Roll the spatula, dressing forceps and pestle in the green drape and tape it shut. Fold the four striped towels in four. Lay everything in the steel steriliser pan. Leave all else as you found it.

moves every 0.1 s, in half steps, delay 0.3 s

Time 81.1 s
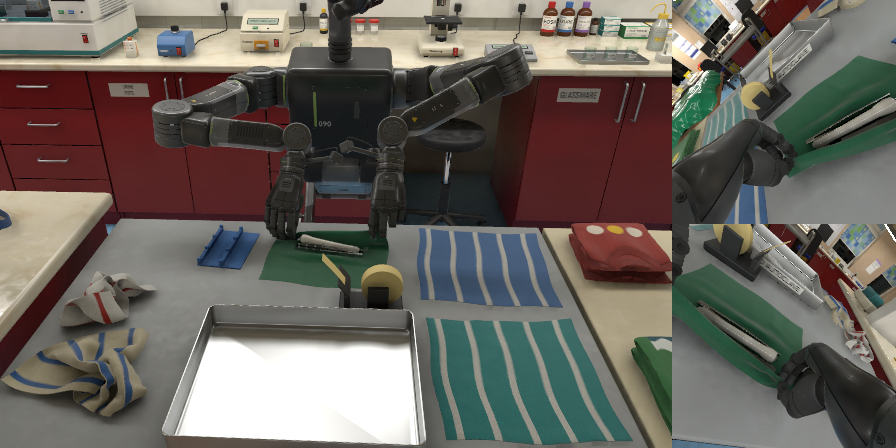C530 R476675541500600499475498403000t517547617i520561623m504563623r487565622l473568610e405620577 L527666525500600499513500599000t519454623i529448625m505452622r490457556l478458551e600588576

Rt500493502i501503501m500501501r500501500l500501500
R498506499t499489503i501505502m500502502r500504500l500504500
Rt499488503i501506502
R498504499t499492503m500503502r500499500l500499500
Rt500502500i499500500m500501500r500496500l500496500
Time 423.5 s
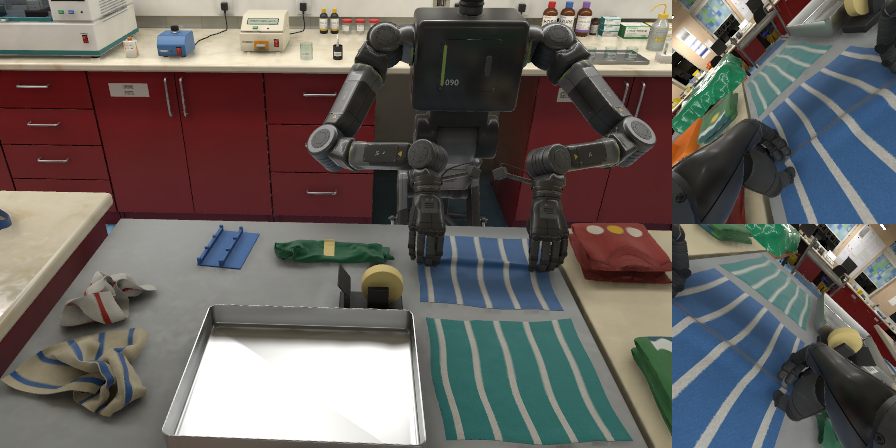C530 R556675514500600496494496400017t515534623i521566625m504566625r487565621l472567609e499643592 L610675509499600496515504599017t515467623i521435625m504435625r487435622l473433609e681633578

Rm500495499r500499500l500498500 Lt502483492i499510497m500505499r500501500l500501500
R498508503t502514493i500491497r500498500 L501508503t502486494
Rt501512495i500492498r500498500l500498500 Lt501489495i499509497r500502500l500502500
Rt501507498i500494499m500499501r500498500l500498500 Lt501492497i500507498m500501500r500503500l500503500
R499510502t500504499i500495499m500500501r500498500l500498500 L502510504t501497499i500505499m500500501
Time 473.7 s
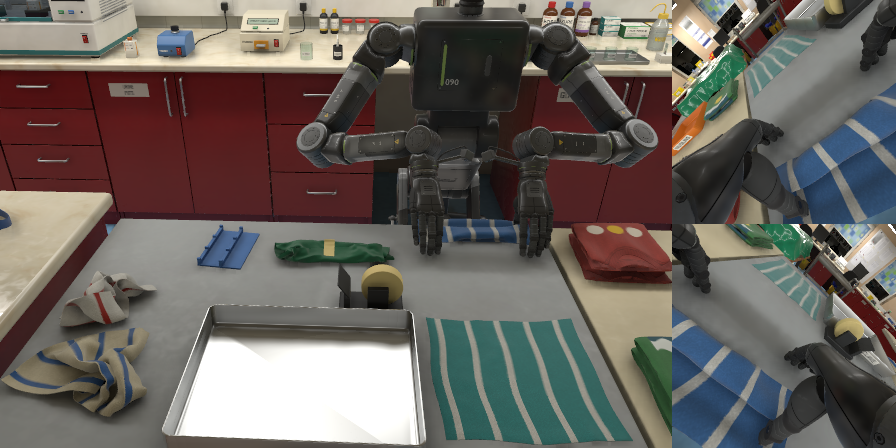C530 R558675536500600498502498400096t515486622i521606624m504606625r487607622l472601604e491645602 L611675533499600498509502600096t516510623i521394624m504394625r487393622l472396602e688637586

Rm500501500
Rt498505501
hold
hold
hold
hold
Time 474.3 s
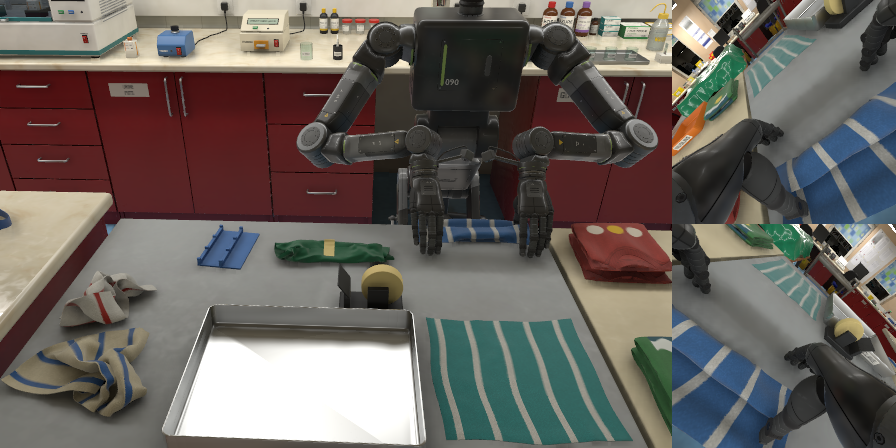C530 R558675536500600498502498400096t515487623i521606624m504607625r487607622l472601604e491645602 L611675534499600498509502600096t515510623i521394624m504394625r487393622l472396602e688637586

hold
Rl500503498
Rt499506502
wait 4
Lt499497501
hold
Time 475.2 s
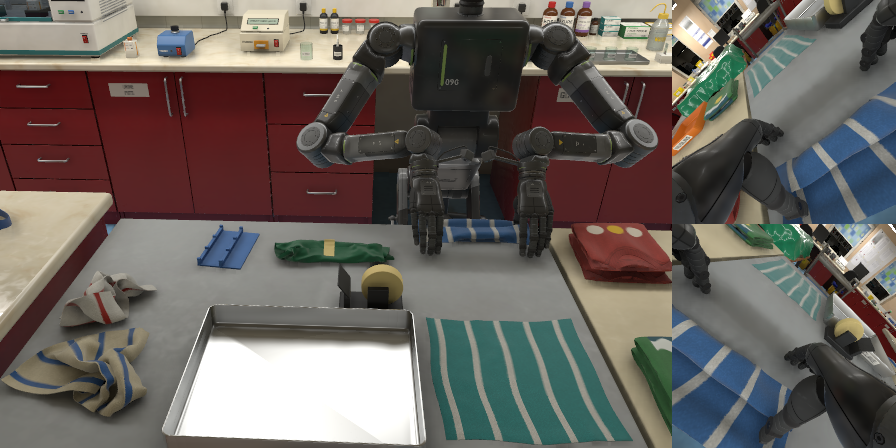C530 R558675536500600498502498400096t515488623i521606624m504607625r487607622l473601604e491645602 L611675533499600498509502600096t515510623i521394624m504394625r487393622l472396602e688637586

hold
Lt499498500
Rt499505501
hold
Lt499497501
Lt499498501
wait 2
Rt499506501
Rt499507502
hold
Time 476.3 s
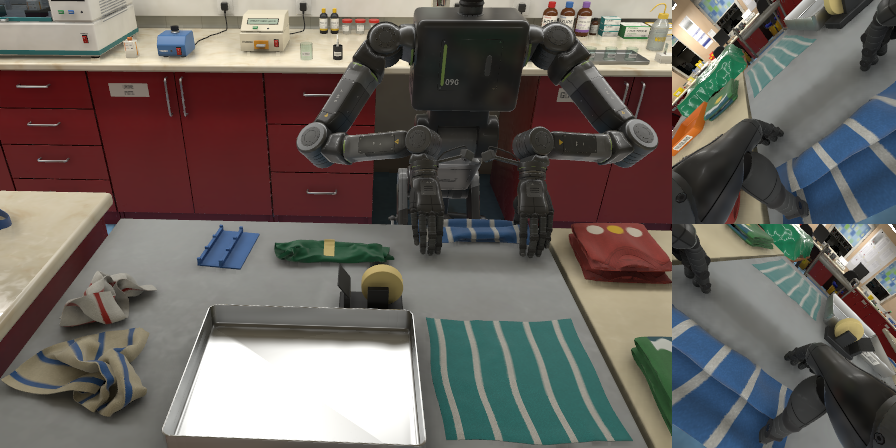C530 R558675536500600498502498400096t515488623i521606624m504607625r487607622l473601604e491645602 L611675533499600498509502600096t516510623i521394624m504394625r487393622l472396602e688637586

hold
Rt499506501
Rt499505501
Rt499505500
Rt499503500
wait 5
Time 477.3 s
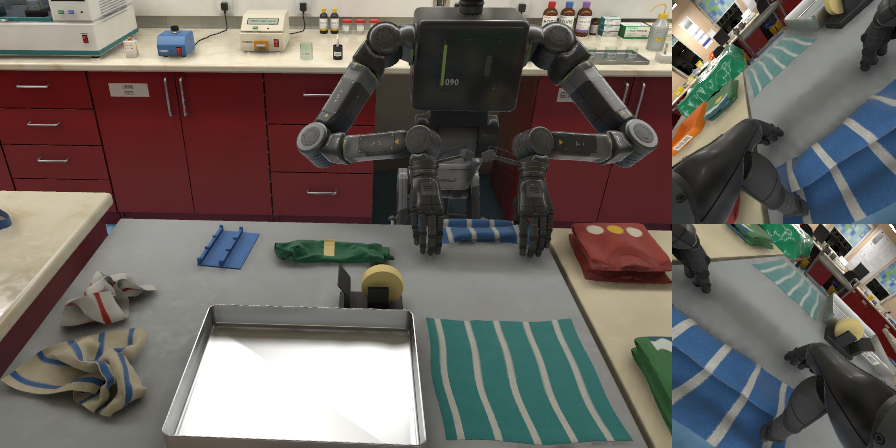C530 R558675536500600498503498400096t515489623i521606624m504607625r487607622l473601604e491645602 L611675533499600498509502600096t515509623i521394624m504394625r487393622l472396602e688637586

Lt498498500
hold
hold
hold
hold
hold
Lt499498500
hold
hold
hold
Rt500503501 Lt499498501
Lt499497501
Lt499497501
Lt499498500
hold
hold
Lt499497501
Lt499498500
Lt499498501
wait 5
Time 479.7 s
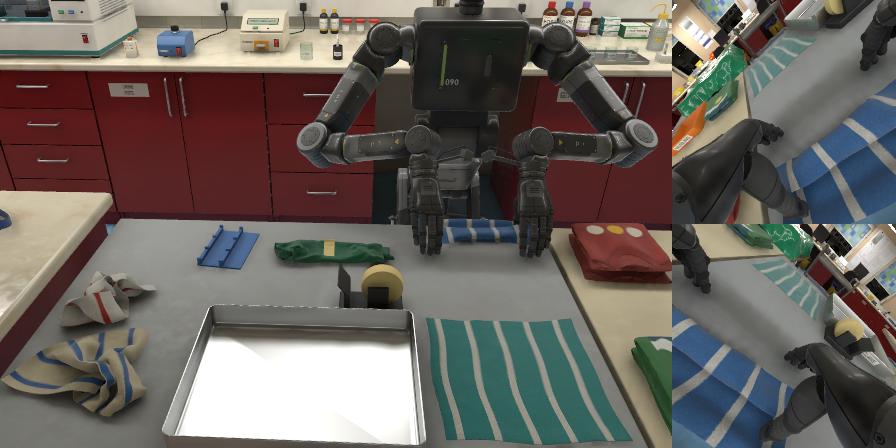C530 R558675536500600498503498400096t515490623i521606624m504607625r487607622l473602603e491645602 L611675533499600498509502600096t515510623i521394624m504394625r487393622l472396602e688637586

hold
hold
hold
hold
hold
hold
Rt499502500
hold
Rt499502500
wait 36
Rt500503501
hold
hold
hold
hold
hold
hold
hold
hold
hold
Rt499503500
hold
hold
hold
hold
hold
hold
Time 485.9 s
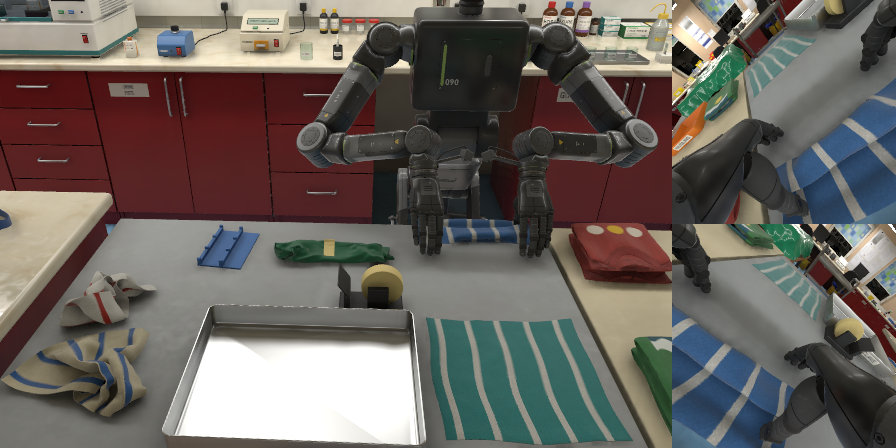C530 R558675536500600498503498400096t515490622i521606624m504607625r487607622l472603603e491645602 L611675533499600498509502600096t515510623i521394624m504394625r487393622l472396602e688637586

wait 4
R498502503496500500500t500507502i500496501m500496500r500496500l500499501 L501502503496500500500t498496501i500503501m500503500r500503500l500501501
R499500506t499506502 L501500505494500499500t498494501i500504501m500504500r500504500l500502501
R499498509493498500500 L502498508491502499500l500502501
R499498509491498499500t499505502i500498501m500498500r500498500l500499501 L502498508491502499500t499496501i500503500m500503500l499500500
R499498509491500499500 L502498508491502499500t499499501i500502500r500502500l500502501
R499498509493500500500i500497500m500497500 L500498507493500500500t499498501i500503500m500503500l500499500
R499498509493500500500t500504501i500498500m500499500r500495500l500497502 L500498507493500500500t499495501i500502501m500501501r500507500l500503502
R499498509493500500500t500509501i500496501m500498500 L502498508493500500500t499490501i500505501m500502500l500505503
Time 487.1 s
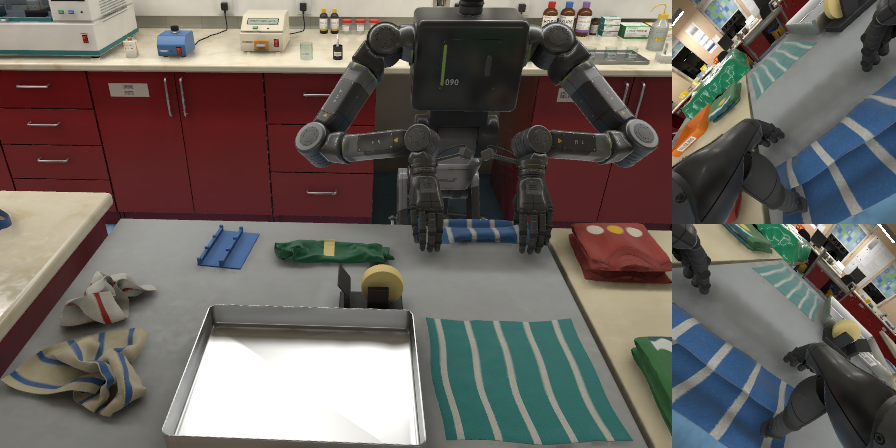C530 R558674537500600495503495400093t516494624i521602625m504603625r487602622l472602604e490645603 L611674534500600494510506599093t516506624i521399625m504398625r487397622l472398603e688638587

R499500509493500500500t500500499i500497500m500496500r500497500 L501498510491502499500t500498499i500504500m500504500r500502500l500501500
R499500509493500500500t500505500i500496500m500497500r500497500l500498501 L501498510490502501500t500493501i500505501m500503500r500502500l501502501
R499500509493500500500t499497499i500502499r500499500l500501500 L500500507490500501500t499502499i500499499r500501500l501500500
R499502509493500500500t499501499i500498499m500495500r500496500l500498501 L502502508493500500500t499498499i500503499m500505500r500504500l500504502
R499502509r500496500l500496502 L501502510493500500500t499499499i500502499r500504500
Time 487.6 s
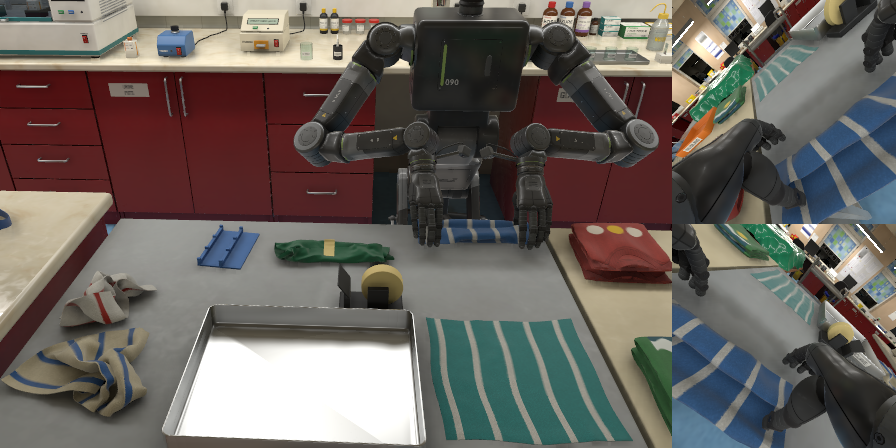C530 R558673539500599489503489401082t516501625i521597626m504599625r487597622l473597606e489646605 L611673536499599489510511599082t516500625i521405626m504402625r487404622l472402606e690638588

R498502511494500499500t500503500i500496500m500495500r500496500l500496502 L500502512493500500500t499497500i500505500m500505500l500504502
R499502509493500500500i500495500m499495500r500496500l500496502 L501502510493500500500t499497500i500505500m500505500r500504500l500505502
R501502510493500500500t500508500m500498500r500495500l500496501 L501502510493500500500t500496500i500506500m500505500r500504500l500505502
R501502510493500500500t500501500i500499500m500498500r500499500l500498501 L501502510491500499500t500497500i500505500m500505500r500504500l500504501
R499504509493500500500t500503500i500495500m500495500r500496500l500496500 L499502509491500499500t500496500m500501500r500506500l500506500
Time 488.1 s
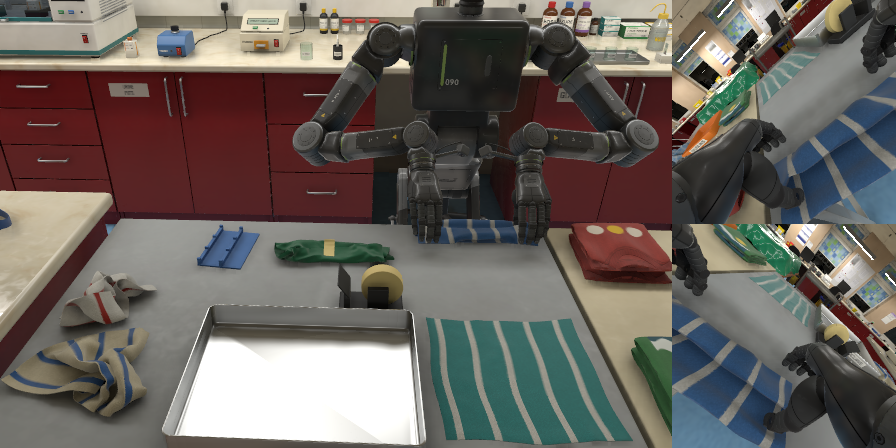C530 R558673540501599484503484401074t515503624i521593625m505593625r487592622l472593608e488646608 L611673538499598482510518598072t515496624i521409625m504408625r487408622l472406608e691639590

R499502509493500500500t500502500r500496500 L499502509493500500500t500484499i500509500m500505500r500507500l500506500
R499504509494500499500t500503500i500495500m500495500r500496500l500495500 L500504507492502502500t500497500i500505500r500503500l500502500
R499504509494500499500t500503500i500495500m500495500r500495500l500497500 L500502507492502502500t500499500i500503500m500505500r500504500l500502500
R499502509495500501500t501507500i500495500m500498500r500495500l500496500 L500500507493500500500t500502500i500502500m500505500r500505500l500504500
R500504507497500501500t501520497i500489499m500495499r500494500l500496500 L500502507i500501500m500502500
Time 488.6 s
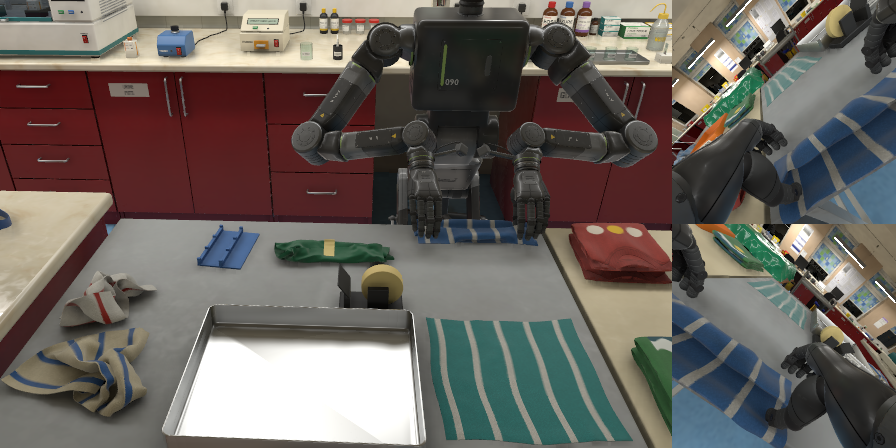C530 R558672543501598478503478403060t515510625i521585625m504586625r488585622l473586609e487647611 L611673540498597476509524597050t515483624i521420625m504415625r487418622l472417609e692641593

R500504504502500501500t500502500i500497500m500496500r500497500 L500502504503500499500t500493500i500505500m500502500r500505500l500505500
R499504502504500500500t500503500i500496500m500496500r500494500l500494500 L500502504t500501501i500502500m500503500r500502500l500501500
R501500503506500501500t499494501i500500501r500498500l500498500 L501502503505500499500t500498500i500503500r500504500l500504500
R501502503507500500500t500496500i500499500m500497500 L501502503505500499500t501488498i500508499m500506499r500505500l500505500
R501502503507500500500l500501500 L499504502507500500500t500502500i500502500m500504500r500501500l500502500
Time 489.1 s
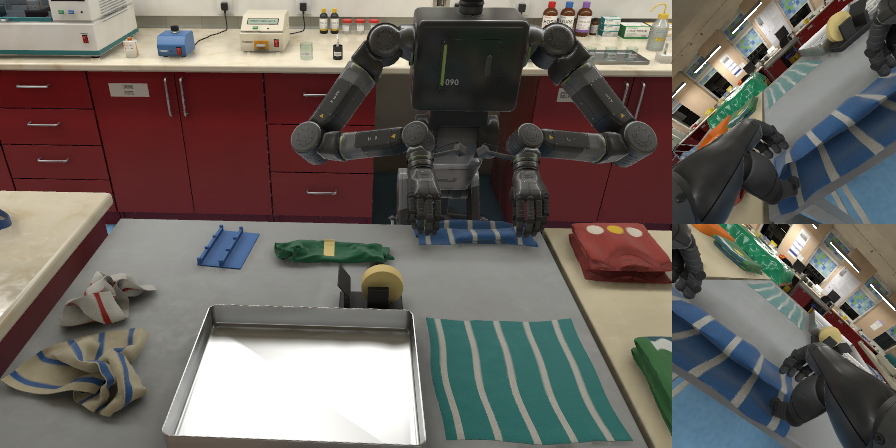C530 R558673544501597476503476403039t516524623i521576625m504579625r488579622l472581609e486648612 L611673541498596473510527596043t515480624i521423625m504420626r487423622l472421609e692641594

R500504500507500500500t500496501 L500502500509500501500t500497500i500503500m500502500r500504500l500504500
R500504500509500501500 L500500500512500500500t500497500i500502500m500502500r500504500l500504500
R500504500512500500500t500496501 L500502500513500498500t500498500i500502500r500503500l500502500
R500504500512500500500r500499500l500499500 L499502497513500498500t499504501i500499500m500501500r500498500l500498500e495492485
R500506500512500500500t500495500 L499502497513500498500t499508501i500497500r500496500l500496500
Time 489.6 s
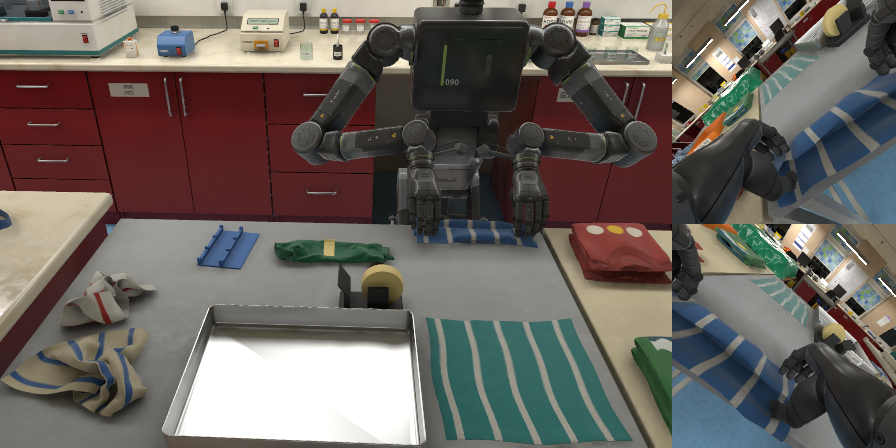C530 R558673545501598482503482402040t515520624i521575625m504576625r488577622l472578609e487647611 L611674542498598479510521597032t516474623i521428625m504426625r487428622l472426609e692641594

R499506497511500502500 L499502497513500498500
R499506497511500502500 L498504499513500498500t499507501
R500506500511500502500t500495501 L500504500512500500500t500506501
R499504502509500501500 L500504500509500501500t500506501
hold
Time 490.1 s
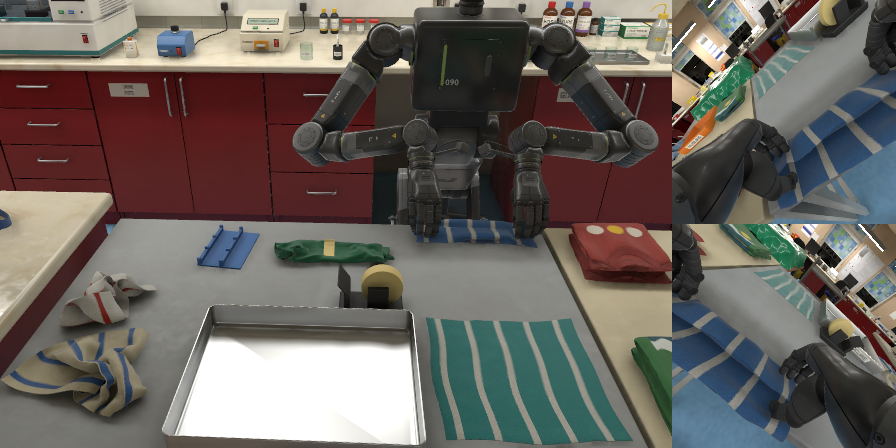C530 R558674544501600491503491400041t515519624i521575625m504576625r488576622l472577609e488647608 L611674542500599489510510599033t515475624i521428625m504428625r487427622l472425609e691640590

hold
Rt499498500 Lt500505500
hold
L501504503501500498500
R500504500502500501500 L502504501503498499500m499499501
R500504500504500500500t499499500 L500504500505498499500t500499500i500501500m499500500r500505499l500505500
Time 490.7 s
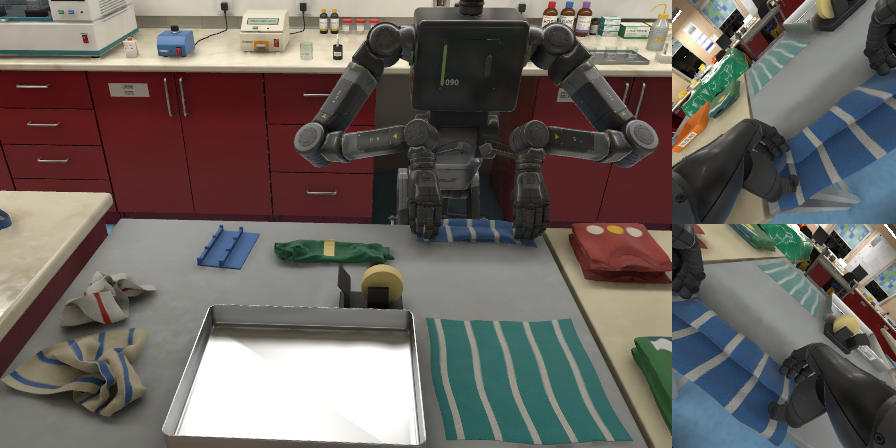C530 R558674545500600497503497400043t515517625i521575625m504576625r488576622l472577609e489646606 L611674542500600496510504599036t515479624i521428625m504428625r487427622l472425609e690639589

R500504500504500500500 L500504500507500500500t501493499i500503500m500501500
L502504501507500500500t501489498i500505499m500502499
R500502500502500501500 L502504501m500502500r500502500l501502500
R498504499t500497500i500502500m500502500r500502500l500502500 Lt500496500i500502500
R499504497 L501502498t500503501i500498501m500498501r500497501l500497500
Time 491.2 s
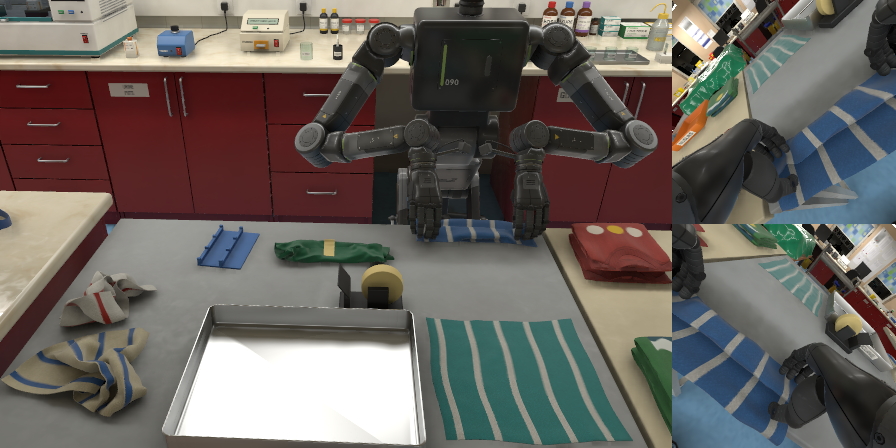C530 R558674545500600499503499400043t515517624i521575625m504576625r488576622l472577609e490646605 L611674542500600499510501600032t515476624i521429625m504429624r487431621l472429609e689639588

R498504496t500495500i500505500m500505501r500504500l500504500 L501502498t499511502i500493501m500493501r500492500l500492500
R499504495m500505501 L500502496t499512501i500492501m500492501r500491500l500491500
R499504495t500493500i500508500m500507501r500504500l500504500 L499502495m500494501r500495500l500495500
R500504493i500507501m500507501 L500504493t500507500i500492500m500492501r500495500l500495500
R500504493t500493500i500508501m500509501r500504500l500503500 L501504494t500504500r500497500
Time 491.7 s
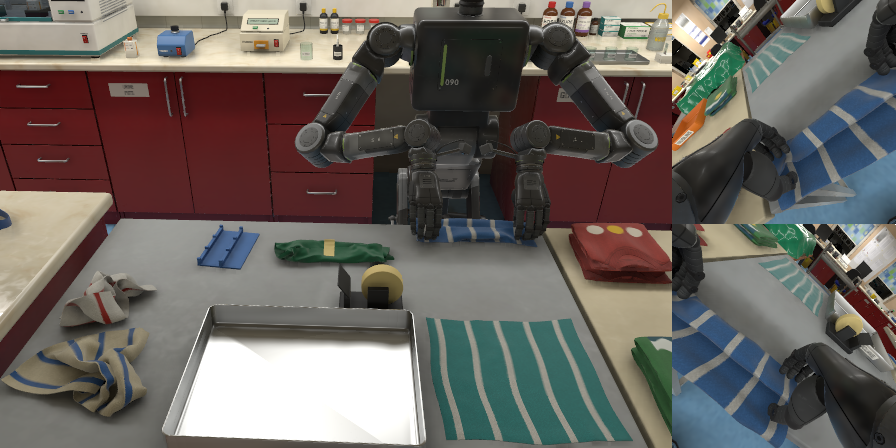C530 R558675544500600500503500400047t515515624i521577625m504577625r488579622l472581609e490646605 L611674542500600500509500600033t515477624i521428625m504428624r487427622l472425610e689639588

R499504495i500502500m500509501l500503500 L501504494t500505500i500491500m500491501r500496500l500496500
R499504495t500494500i500502499m500508500r500504500l501502500 L501504494i500493500m500492501r500497500l500497500
R499506495 L500504493t500504500i500493500m500491501r500496500l500496500
R500504493t499494500i500503500m500507500r500504500l500504500 Lt500505500i500493500m500491501r500495500l500496500
R499504495i500501500 L500504496m500491501
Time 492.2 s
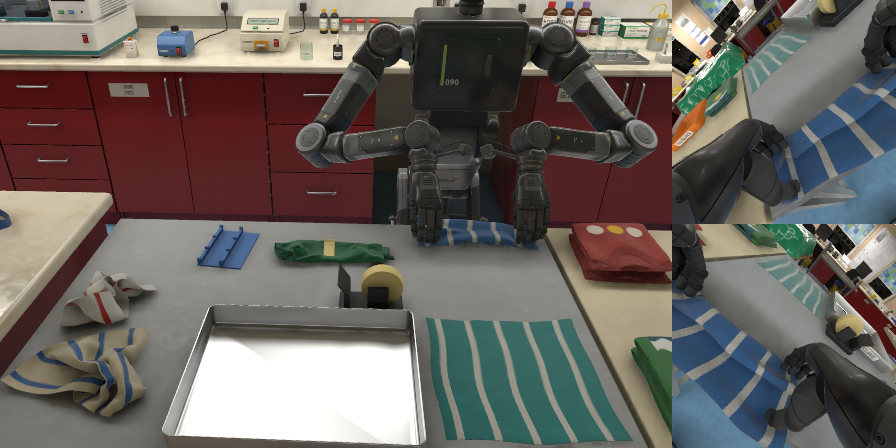C530 R558675543500600500503500400063t515508624i521586626m504586625r487584622l472586609e490646604 L611674540500600500509500600052t515486624i521418625m504420625r487420622l472417610e689639588

R499504495t499494499i500502500m500506500r500504500l500502500 L501504494t500505500i500494500m499491501r500495500l501498500
R499504495l500502499 L500504493m499492501r500497500l500497499
Rm500502500 L501504494i500499500m499493501
R499504497t499500500i500498500m500502500r500499500l500501500 Li500503500m499495501
Rt500508501i500495501m500498501r500495500l500498500 Li500504500
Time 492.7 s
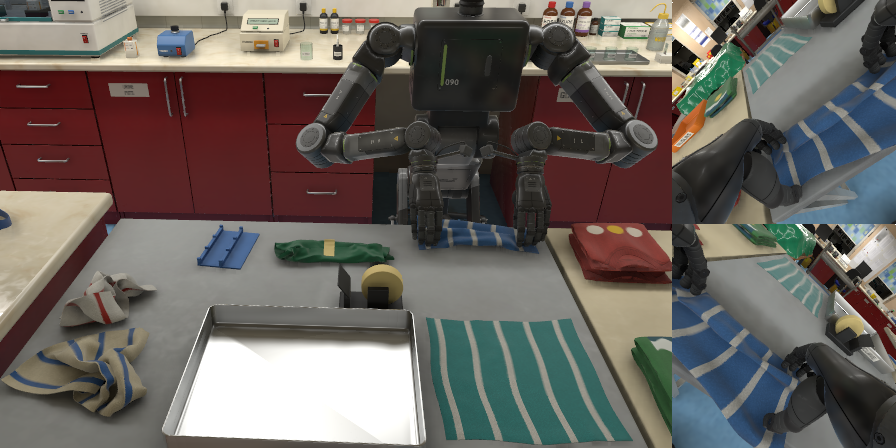C530 R558675541500600500503500400075t516501624i521589625m504594625r487589622l472590609e491646604 L611674539500600500510500600067t514493624i521409625m504411625r487413622l472412609e688638587

Rt500513501i500493501m500496501 Lm499498501
R500506500t500514500i500493500m500496500 Li500502500
Rt500509500m500496500r500497500l500498500 Lm499499501
Ri500497500m500496500r500496500l500496500 Lm500500501
Ri500497500m500496500r500494500l500495500 Lm500501501
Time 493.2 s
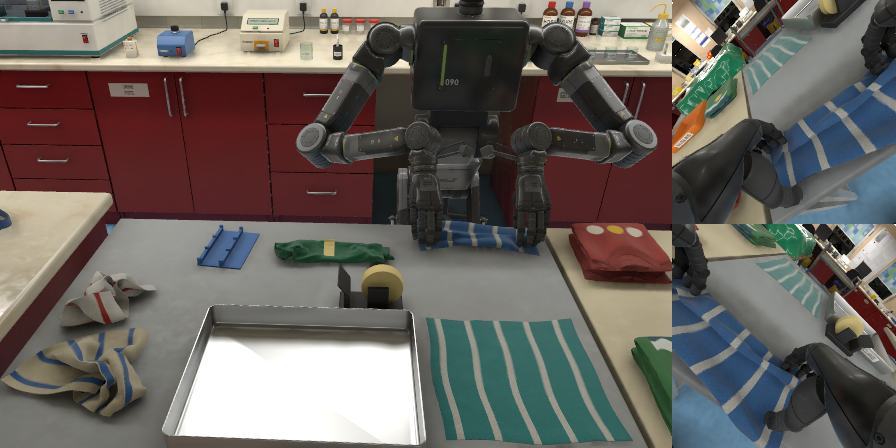C530 R558675541500600500503500400064t515508624i521584626m504591625r487586622l473587609e491646604 L611674539500600499510501600069t514494624i521412625m504409625r487412622l473413610e688638587

Rt500503500l500496500
Rt500502500r500497500 Lm500501500
Rm500499500r500498500l500498500 Lm499502500
hold
L500500500m499502501
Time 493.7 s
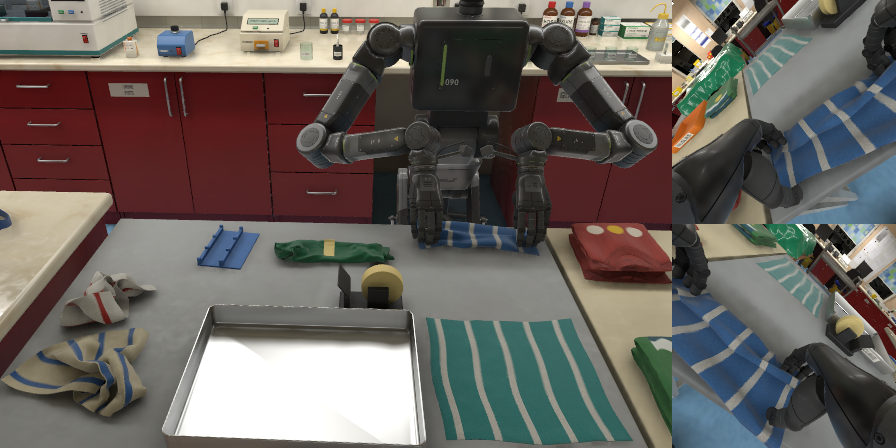C530 R558675541500600500503500400058t515510624i521580625m504586625r487580622l473581609e491646604 L611674538500600499510501600068t514494624i521412625m504410626r487412622l473413610e688638587

Rt500501500 L501500498508500498500m500502501
L502500497515500497500r500499500
L502500497520498498500m500502500
Rr500499499 L502500497522498499500m500502500
L500500496522500499500
L500500496522500499500t501498500i500502500m500503500r500503500l500499499
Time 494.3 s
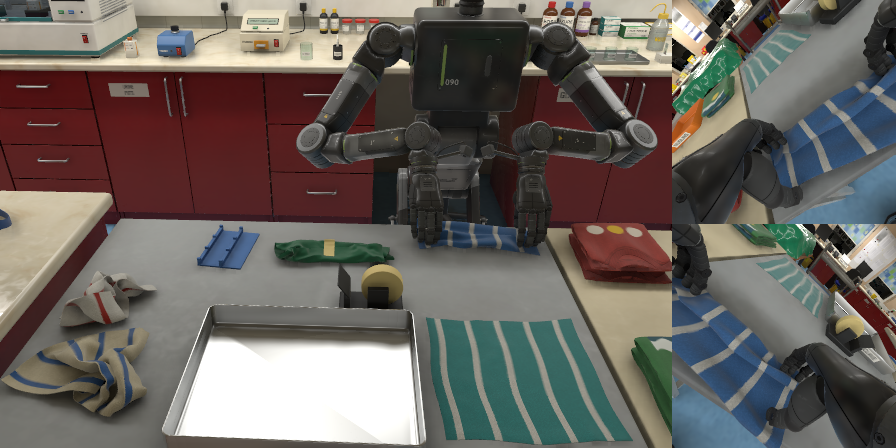C530 R558675541500600500503500400058t515510624i521580625m504586625r488578622l473580609e491646604 L611673538501600507509493599067t514494624i521413625m504412626r487412622l473413610e687637585

L500502496517500498500t501495500i500503500m500501500r500507500l500503499
L501504494514500499500t500497500m500502500r500502500l499498499
L501504494513500498500t500495500i500503500r500505500l499502499
L500504493513500498500t501486499i500508500m500504500r500505500l500504499
L500506493511500497500t500496500i500504500m500504501r500504500l500504500
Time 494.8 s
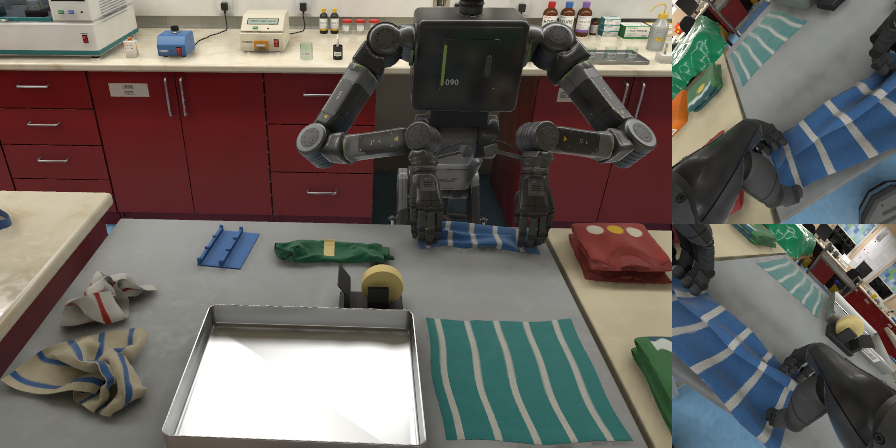C530 R558675541500600500503500400058t515510624i521580625m504586625r488577621l473580609e491646604 L611672537502598520509480597061t515490624i521415625m504415625r487416622l473415610e684636582

L500506493510500499500t500494500i500505500r500504500l500504500
L501506494512500500500t501485498i500510499m500505500r500505500l500505500
L501504494513500498500t500498500i500504500m500503500
L501504491513500498500i500499501m500501501r500503500l500503500
L501504491t499500500i500501500m500500501r500505500l500505500
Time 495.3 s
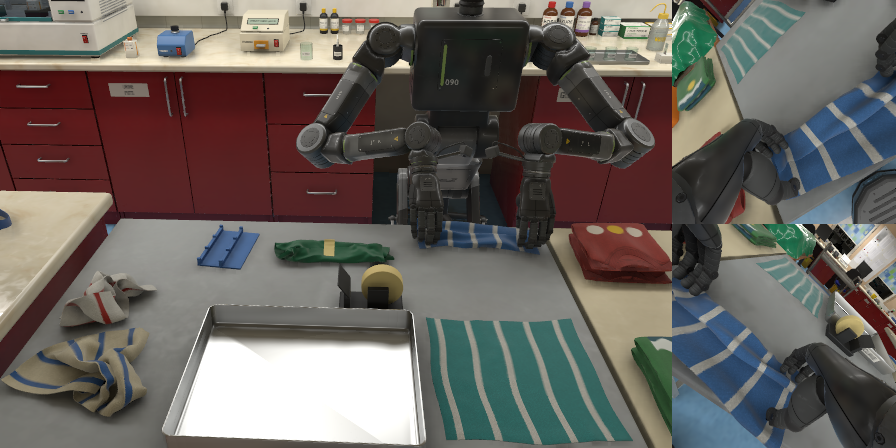C530 R558675541500600500503500400058t515510624i521580625m504586625r488577621l473580609e491646604 L611672535503596527509473596044t515481624i521423625m504421625r487422622l472420609e682635580

L501504494497500501500t499501501i500500501m500500501r500502500l500502500
L501506498486500501500t500498500i500500501r500503500l500503500
L502508501481498501500t501490498i500505499m500502500r500504500l500504500
L502508501478498501500t500499500i500499500m500499501r500502500l500501500
L501508503478500501500t500493499i500503500m500501501r500504500l500503500
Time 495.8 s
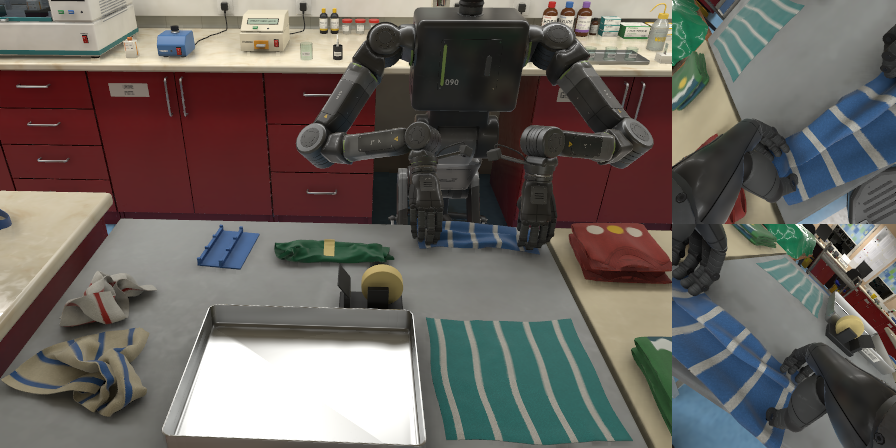C530 R558675541500600500503500400058t515510624i521580625m504586625r488577621l473580609e491646604 L611673533503596529509470595034t515478624i521430625m504428624r487428622l473426609e681634579

L501508505477500503500t499505501i500497501r500498500l500498500
L501508505477500503500
L501508505477500503500i500495501
L501508505477500500500i501495501m500498501e517506519
L501508505478500501500i501495501m500498502e516506516
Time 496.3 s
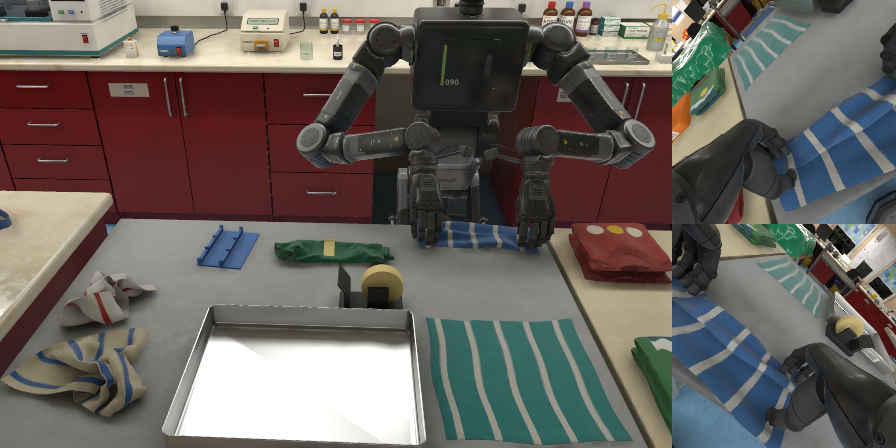C530 R558675541500600500503500400058t515510624i521580625m504586625r488577621l473580609e491646604 L611674533501599513509487599026t515473624i521433625m504431624r487431622l472429609e684636582

L501508503486500501500m500497502
Li500496501
Rm500499500l500499500
Lm499497501
L502506501
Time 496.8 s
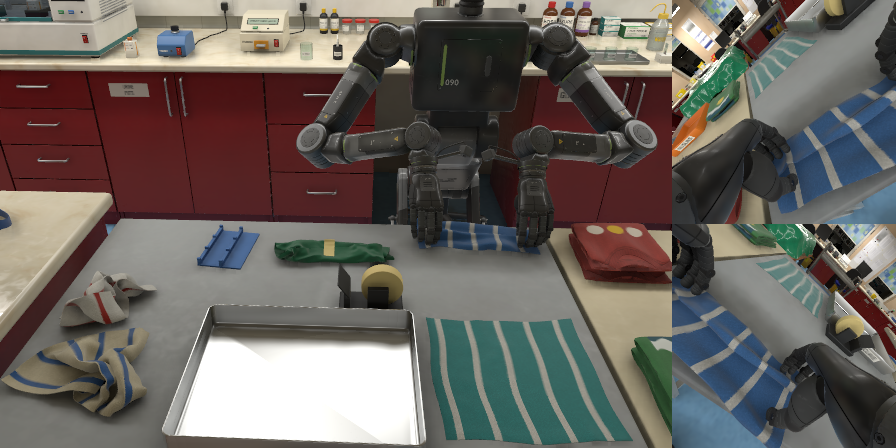C530 R558675541500600500503500400058t515510624i521580625m504586625r488577621l473580609e491646603 L611674534500600496509504600032t515477624i521429626m504431625r487429622l472427609e688638586

Li500499500
Lt501500501
Lm500497502
L503508499i499500500
Lt501501500i500501500m500497501
hold
hold
Lt501501500m500496501
Li500501499
hold
hold
Li500501500
L500508500
Lt501501500
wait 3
Lt502504501i500497501m499493502r500497500l500497500
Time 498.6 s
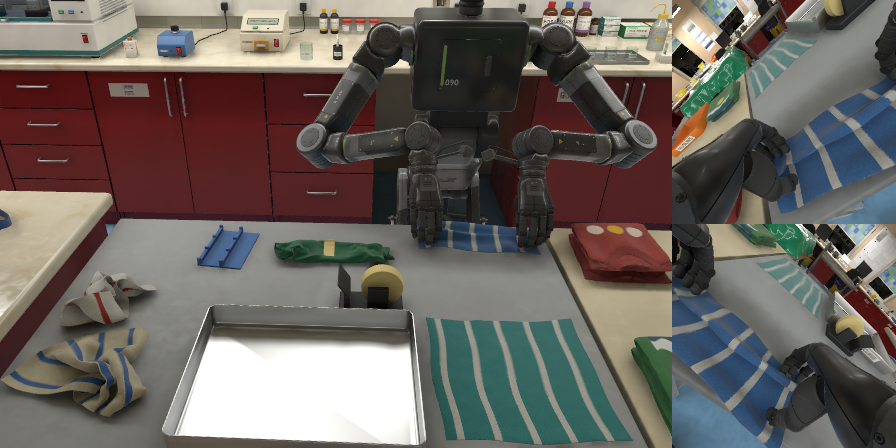C530 R558675541500600500503500400058t515510624i521580625m504585625r488577621l473579609e491646603 L611674534500600496509504600032t515477624i521430625m504430625r487429622l472427609e688638586

R499506497t500499500i500503500m500502500r500504501l500504500 L501506498t502505501i500496501m499492502
R499506495i500504500m500500501r500507501l500507500 L501506494t502506500i500495500m499491501r500497500l500496500
R500506493t500493500i500511500m500506500r500514500l500510500 L501508491503500499500t502509500i500493500m500490501r500496500l500496500
R499506495502502501500t500498500i500505500m500501500r500506500l500506500 L501506491t501507500i500496500m500493501r500499500l500499500
R497506494t500493500i500509499m500507500r500507500l501504499 L500506493t501511500i500492500m500490500r500495500l500495500
R497506494t500496500i501505500m500504501r500502500l500503499 L500506493502500501500i500496500m500492500l500496500
R499506495t500491500i501511500m500510501r500507500l500507497 L500506493t501512500i500494500m500489500r500493500l501495500
R499506495t500496500i501505500m499506501r500502500l499505498 L500506493503500499500t500511500i500498500l500496500
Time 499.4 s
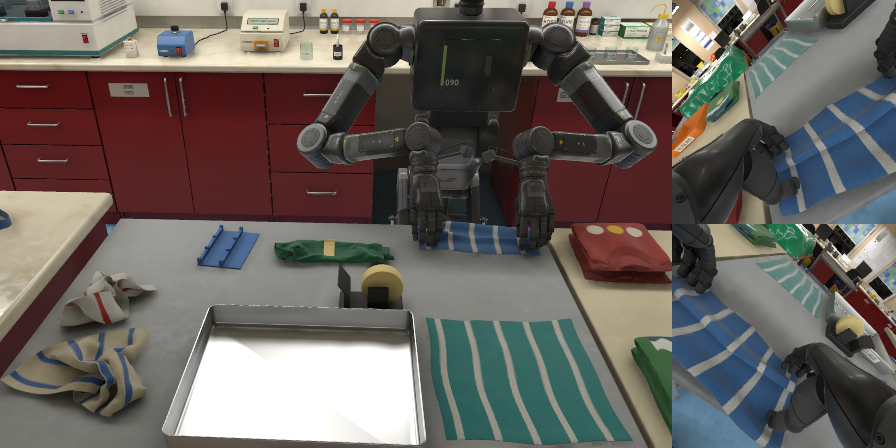C530 R558675540500600500503500400067t515506624i521588625m504588625r487589622l472589609e491646603 L611675532500600497509503600045t516482624i521423626m504422626r487424622l472422609e687638586

R499506495t500491499i500508499m499511500r500506500l499507497 L500506493t500512500i500496500m501491500r500494500l500494500
R499506495i500502500m500509500 L500506493t500510499i500496499m501495499r500495500l500494500
R499506495t500490499i499504501m500513500r500508499l499509496 L500506493502500501500t500509499i500495500m500494499r500494500l500495499
R499506495t499494499i500500501m500508500r500503499l500505498 L500506493t500508499i500493500m500493499r500493500l500495498
R499506495t500494498i500503500m500508500r500505500l500505497 L500506493i500493500m500494500l500496498
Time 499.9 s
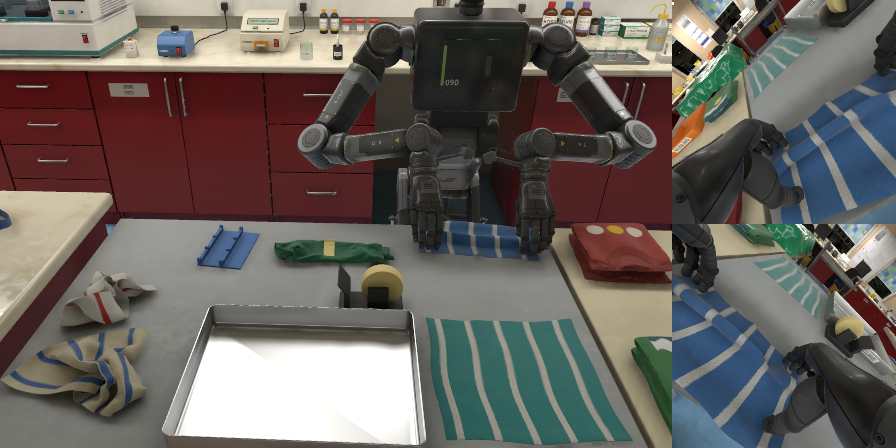C530 R558675538500600500502500400085t515497624i522598625m504595625r487594622l473593608e492646602 L611675530500600499509501600068t516496624i521416626m504410625r487416622l472414609e686638585

R499506495t500499499i500504499m501506500r500505500l500504498 L500506493t499501500i500492499m500494500r500495500l500496498
R500506493t500501501 L501506491t499498501i500493499m500496500r500496500l500496499
R500506493i500502499m501501500 L501506491t499496502i500494500m500497501
Rt500502501m500498501 Li500499500m500499501
R498506499i499500500m500497501 L501508498t500495501i500503500m500501501
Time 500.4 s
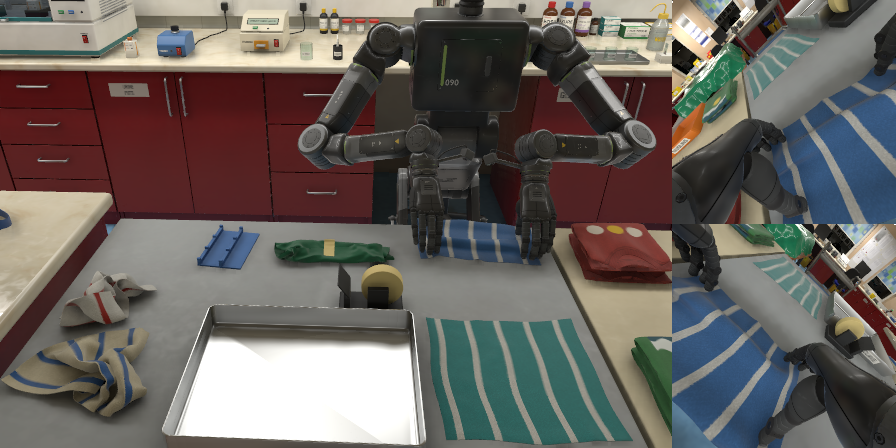C530 R558675537500600500502500400096t515486622i521604625m504610625r487604622l472602603e492646602 L610675529500600499509501600088t516507623i521406625m504401624r487407622l472406607e686637584

Rt500502501i500501500m500496501 Lt500492501i500505501m500502501r500504500l500503501
R500508500m500495501 Lt501485502i500508502m500505501
Rt500502501m500494501 Lt501478502i500511502m500508501l500503501
Rm500493501 Lt501483501i500507501m500507501
Rt500503501m500493501 Lt501488500r500501500
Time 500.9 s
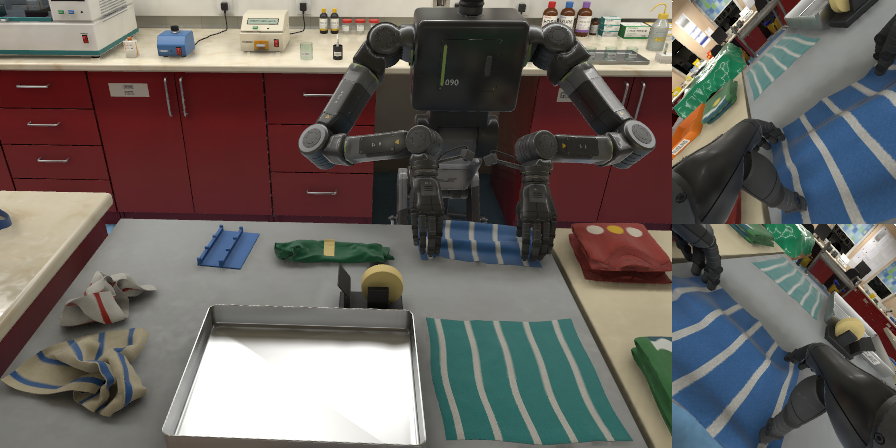C530 R558675536500600500502500400096t515487623i521605625m504611625r487605621l472604603e492646601 L610675527500600499509501600087t515504624i521404625m504400625r487405622l472404607e685637584

Rm500493502 Lt501495500r500502500l500501501
Rm500493502 Lt501500500i500499499m500501500r500503500l500502501
Ri500498501r500499500 Lt501503500i500498499r500503500l500503501
R498506499507500500500t500504501i500496501m500497501r500496500l500497502 L503508499504500498500t501503499
R498504496514500499500t500509503i500493502m500496501r500494500l500495502 L503504499511500497500t501503499r500502500l500502501
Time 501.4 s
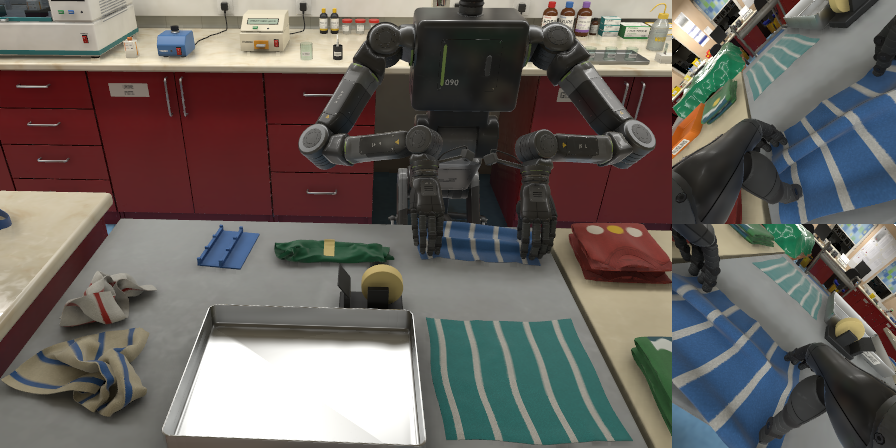C530 R558675536500600500502500400096t515488623i521605624m504608625r487605621l472604603e492646601 L610675527500600500509500600067t514491626i521413627m504406626r487409622l472407608e685637584

R498502492519500499500t500521504i500489502m500491501r500494500l500495502 L503500499517500498500t500503499r500502500
R500502493521500500500t500526503i500487502m500490501l500497501 L500500500520500498500t500501500m499502500r500503500l501502500
R500504493522500501500t501527502i500486502m500490501r500498500l500499501 L500502500520500498500t500508499i500493499m499498500r500491500l500492497
R500500500500500500500t500486497i500509498m500499500r500502500l500502500 L500500500500500500500t500507500i500491499m499497500
Rt500482498i500511498m500500499r500499500l500500501 Li500491499m500497501
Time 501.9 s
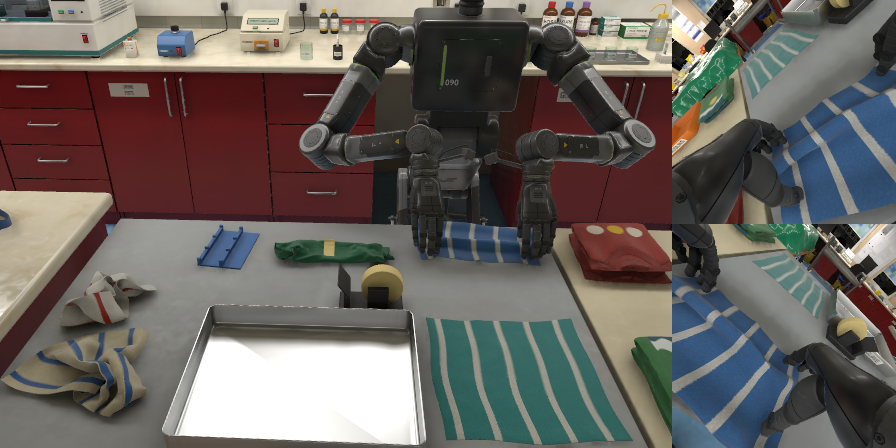C530 R558674535500600505502505400088t515498626i521597627m504605625r487599621l472599605e493645599 L610674527501600506510494599071t515495625i521411626m505406625r487412622l472410609e684636582

Rt500497500i500505499m500497500r500497500l500497501 Lt500502500m500497501
Rt501521500i500491501m500492500 Li500501500m500497501
Rt501524500i500488502m500492500 Li500503501
Rt500482497i501507498m500506500r500505500l500504498
Ri501512497r500505500
